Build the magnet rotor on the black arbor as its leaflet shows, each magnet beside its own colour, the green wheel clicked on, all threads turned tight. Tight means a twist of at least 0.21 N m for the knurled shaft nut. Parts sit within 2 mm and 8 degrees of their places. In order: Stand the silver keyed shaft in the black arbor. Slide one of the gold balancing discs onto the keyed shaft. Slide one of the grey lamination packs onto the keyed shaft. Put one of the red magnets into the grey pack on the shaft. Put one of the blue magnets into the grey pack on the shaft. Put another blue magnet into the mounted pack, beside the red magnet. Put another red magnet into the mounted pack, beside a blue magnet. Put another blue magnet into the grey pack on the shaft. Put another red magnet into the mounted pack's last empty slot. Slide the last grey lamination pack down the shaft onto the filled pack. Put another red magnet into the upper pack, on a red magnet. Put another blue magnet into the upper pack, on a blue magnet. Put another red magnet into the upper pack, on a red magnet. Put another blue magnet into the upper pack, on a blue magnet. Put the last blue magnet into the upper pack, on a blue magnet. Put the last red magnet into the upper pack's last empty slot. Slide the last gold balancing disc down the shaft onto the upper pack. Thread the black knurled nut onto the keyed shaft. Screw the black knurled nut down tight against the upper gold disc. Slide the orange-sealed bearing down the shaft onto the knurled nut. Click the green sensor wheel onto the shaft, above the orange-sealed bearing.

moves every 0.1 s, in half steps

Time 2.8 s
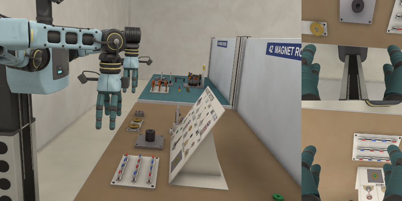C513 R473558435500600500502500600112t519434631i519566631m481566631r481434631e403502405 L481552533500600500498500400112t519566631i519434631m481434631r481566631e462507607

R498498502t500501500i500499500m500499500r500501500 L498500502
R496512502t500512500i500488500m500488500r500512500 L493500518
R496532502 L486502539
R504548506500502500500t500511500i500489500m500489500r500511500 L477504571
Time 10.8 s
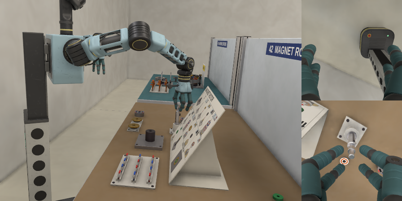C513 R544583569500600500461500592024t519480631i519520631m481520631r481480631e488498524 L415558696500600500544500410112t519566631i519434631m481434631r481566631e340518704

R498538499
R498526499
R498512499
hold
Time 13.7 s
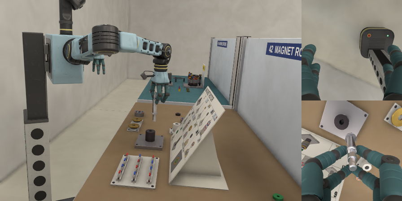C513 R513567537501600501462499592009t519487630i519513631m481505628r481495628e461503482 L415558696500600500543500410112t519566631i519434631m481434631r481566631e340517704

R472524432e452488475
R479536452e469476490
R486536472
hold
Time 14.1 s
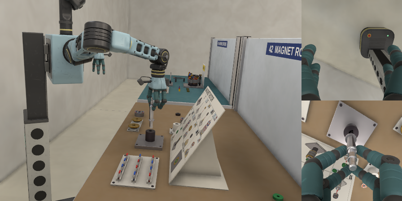C513 R510573530500600500461500592009t519487630i519513631m481505628r481495628e455501479 L415558696500600500544500410112t519566631i519434631m481434631r481566631e340518705

hold
hold
hold
R497498501
R497500501
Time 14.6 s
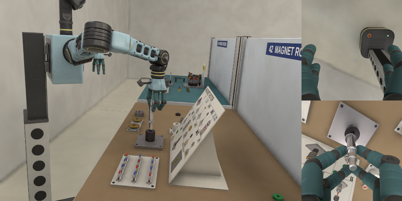C513 R510574529500600500461500592009t519487630i519513631m481505628r481495628e455501479 L415558696500600500543500410112t519566631i519434631m481434631r481566631e340518705

R496504500504500500500
R497508498509500500500
R497508498
R497506498t500514494i500476487
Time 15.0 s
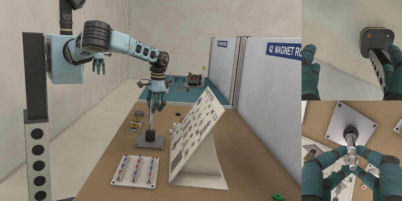C513 R510575529500600503461497592009t519487630i519513631m481505628r481495628e454500479 L415558696500600500544500410112t519566631i519434631m481434631r481566631e340518705

R497504498501500498500
R497504501
R497506501
R497510501
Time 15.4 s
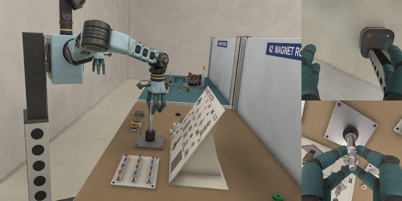C513 R510576529501600504461497592009t518487630i519513631m481505628r481495628e454500479 L415558696500600500544500410112t519566631i519434631m481434631r481566631e340518705

R498512499
R498512499
R498512499
R497512498
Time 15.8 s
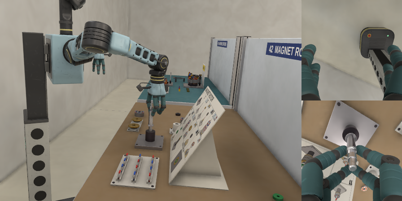C513 R510579529501600504461497592009t518487630i519513631m481505628r481495628e455501479 L415558696500600500544500410112t519566631i519434631m481434631r481566631e340518705

R497512498
R497512501
R497512501
R497512501
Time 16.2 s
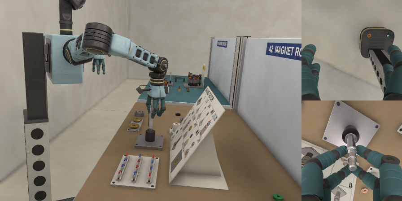C513 R510581529501600504461497592009t518487630i519513631m481505628r481495628e455502479 L415558696500600500544500410112t519566631i519434631m481434631r481566631e340518705

R498512499
R498512499
R498510499
R498510499
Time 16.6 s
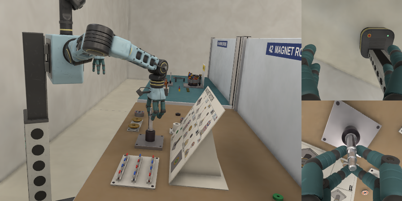C513 R510584529501600504461497592009t518487630i519513631m481505628r481495628e456504479 L415558696500600500544500410112t519566631i519434631m481434631r481566631e340518705

hold
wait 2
R497502498t500510497i500482492m500489495r500511495
Rt500503499i500495498m500497499r500503499
Rt500499500i500501500m500501500r500499500
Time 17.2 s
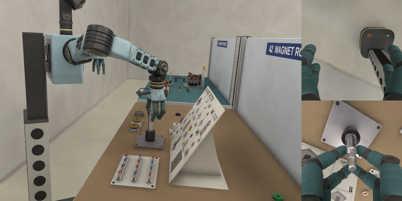C513 R510584529501600504461497592011t518486630i519514631m481506628r481494628e456504479 L415558696500600500544500410112t519566631i519434631m481434631r481566631e340517705

R498502499t500497500i500503500m500503500r500497500
Rt500495500i500505500m500506500r500494500
Rt500480500i500519500m500521502r500479502
Rt500478500i500524499m500527502r500473502
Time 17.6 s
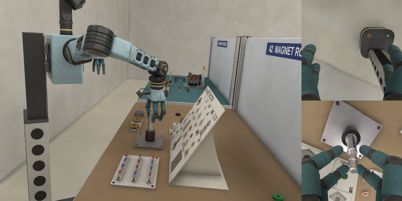C513 R510585529500600504461497592034t518474631i519524631m481518630r481482630e456504479 L415558696500600500544500410112t519566631i519434631m481434631r481566631e340518705

Rt500483500i500518500m500524502r500476502
hold
hold
Rm500503500r500497500
Rm500502500r500498500
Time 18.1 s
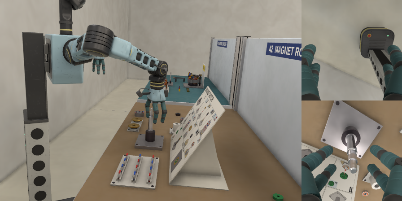C513 R510585529501600504461497592059t518462631i519538631m481537631r481463631e456504479 L415558696500600500544500410112t519566631i519434631m481434631r481566631e340518705

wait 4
R498492499
R498470499
R497442501
R497416501
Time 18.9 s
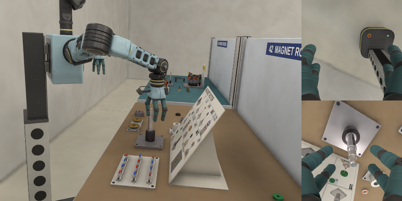C513 R510581529501600504461497592059t518462631i519538631m481538631r481462631e455502479 L415558696500600500544500410112t519566631i519434631m481434631r481566631e340518705

R494406506
R484420521500498500500
R471446543499496502500
R455482571e525524505
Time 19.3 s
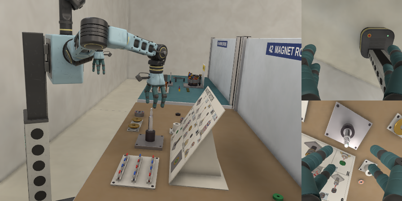C513 R508567532501600503460497592059t518462631i519538631m481538631r481462631e453498479 L415558696500600500544500410112t519566631i519434631m481434631r481566631e340518705

R445512591499496502500e543560506
R445534591e549564511
R450546582500498500500e549528523
R453556575500498500500
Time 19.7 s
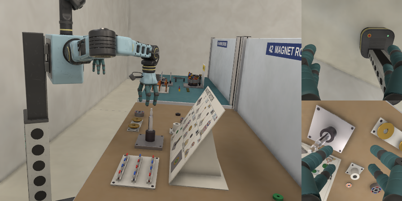C513 R499571547500600502459498591059t518462631i519538631m481538631r481462631e460506481 L415558696500600500544500410112t519566631i519434631m481434631r481566631e340518705

R451570580500496500500
R448580588500496500500
R446588593500496500500
R447592587502496501500
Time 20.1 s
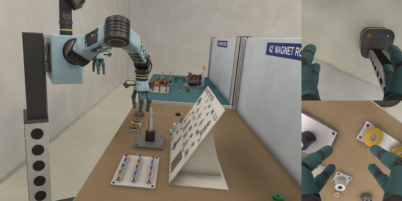C513 R492584560501600499458501591060t518462631i519538631m481538631r481462631e472494495 L415558696500600500544500410112t519566631i519434631m481434631r481566631e340518705

R451594576503496502500
R462590556503496502500
R474580534503496502500
R487562515
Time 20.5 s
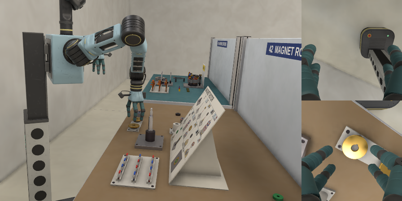C513 R485599571500600499456501590060t518462631i519538631m481538631r481462631e484494514 L415559696500600500544500410112t519566631i519434631m481434631r481566631e340518704

R494536503
R498516499
hold
hold
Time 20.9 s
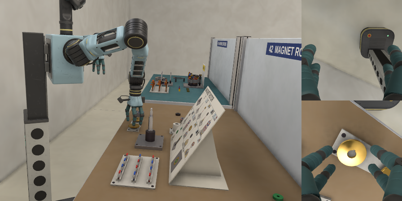C513 R484603572500600500455500589060t518462631i519538631m481538631r481462631e486496516 L415558696500600500544500410112t519566631i519434631m481434631r481566631e340518704

hold
hold
hold
R501500498
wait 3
R498504499
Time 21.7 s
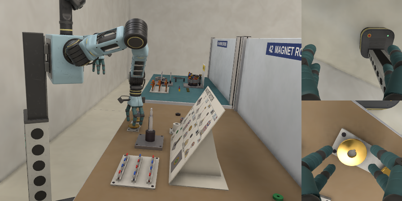C513 R485604572500600500455500589060t518462631i519538631m481538631r481462631e485496516 L415558696500600500544500410112t519566631i519434631m481434631r481566631e340518704

R498508499
R498512499
R498514499
R497516498
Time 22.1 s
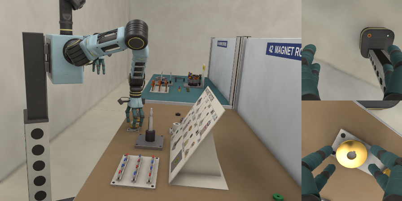C513 R485606572500600500455500589060t518462631i519538631m481538631r481462631e486497517 L415558696500600500544500410112t519566631i519434631m481434631r481566631e340518704

R497518498
R498518499
R498516499
hold
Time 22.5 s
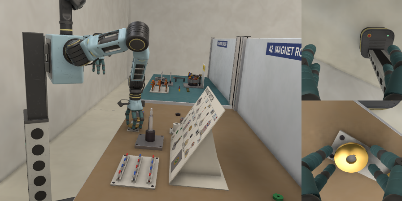C513 R484609572500600500455500589060t518462631i519538631m481538631r481462631e487499519 L415558696500600500544500410112t519566631i519434631m481434631r481566631e340518704

R499504497
hold
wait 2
Rt500512500i500488500m500488500r500512500
hold
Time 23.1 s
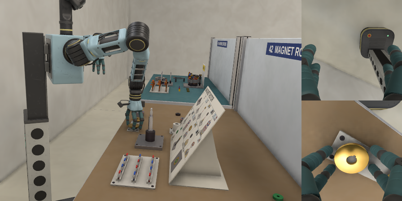C513 R484609572500600500455500589056t518464631i519536631m481536631r481464631e487499519 L415558696500600500544500410112t519566631i519434631m481434631r481566631e340518704

Rt500508500i500492500m500492500r500508500
Ri500494499m500494499r500505499
Rt500509498i500484496m500485496r500514496
Rt500515496i500475493m500476493r500523493
R499486497i500476493
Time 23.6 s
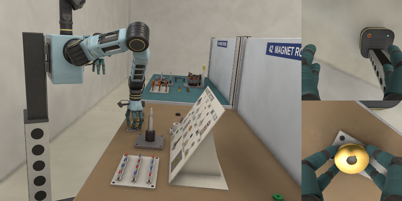C513 R484609572500600500455500589043t519471631i519530631m481529631r481471631e487499519 L415558696500600500544500410112t519566631i519434631m481434631r481566631e340518704

R500462496
R507432483
R514410462
R524400440498500499500
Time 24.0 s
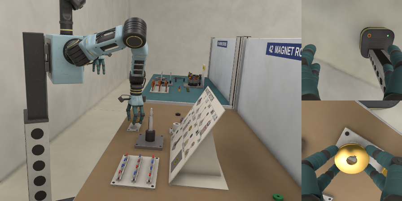C513 R486600570500600500455500589042t519471631i519529631m481529631r481471631e483495512 L415559696500600500544500410112t519566631i519434631m481434631r481566631e340518704

R533400425
R537404418
R537406413
R538408411
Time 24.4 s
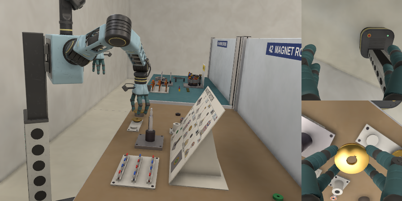C513 R492583557501600500455500589042t519471631i519529631m481529631r481471631e469496491 L415558696500600500544500410112t519566631i519434631m481434631r481566631e340518704

R537414413e423550420
R538422411497498501500e428504448
R540430403497498501500e433458476
R542444400e436442487
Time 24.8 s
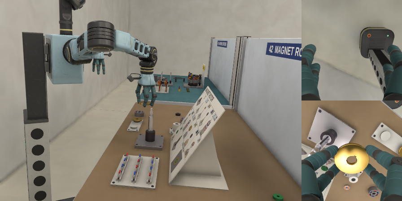C513 R499570542500600501454499589042t519471631i519529631m481529631r481471631e456499480 L415558696500600500544500410112t519566631i519434631m481434631r481566631e340518704

R539464405
R531490424
R520518447
R509530471
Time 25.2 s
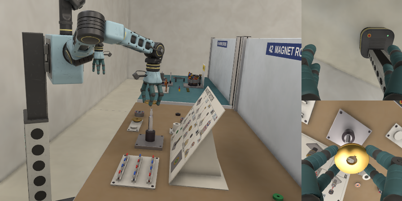C513 R505567529500600501454499589042t519471631i519529631m481529631r481471631e450493479 L415558696500600500544500410112t519566631i519434631m481434631r481566631e340518705

R502524488
hold
hold
R498498499
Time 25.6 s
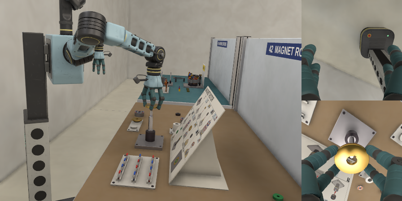C513 R505570528500600500454500589042t519471631i519529631m481529631r481471631e450494479 L415558696500600500544500410112t519566631i519434631m481434631r481566631e340518705

hold
hold
R498506499
R498514499500498500500
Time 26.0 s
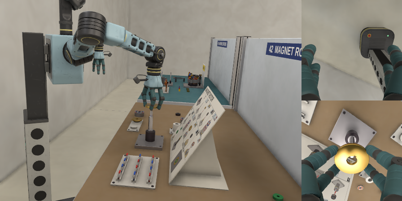C513 R506570527500600500455500589042t519471631i519529631m481529631r481471631e450494479 L415558696500600500544500410112t519566631i519434631m481434631r481566631e340518705

R498526499
R498536499
R498544499
R498546499
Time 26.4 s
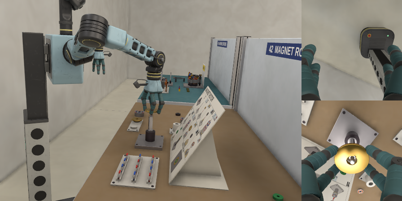C513 R506576527500600500454500589042t519471631i519529631m481529631r481471631e452496479 L415558696500600500544500410112t519566631i519434631m481434631r481566631e340518705

R497540501
R497532501
R497534501
R498542499
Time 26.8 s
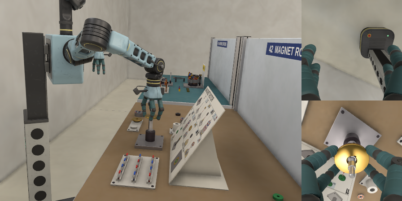C513 R506583528500600500454500589042t519471631i519529631m481529631r481471631e454499479 L415558696500600500544500410112t519566631i519434631m481434631r481566631e340518705

R498550499
R498554499
R498544499
R498530499
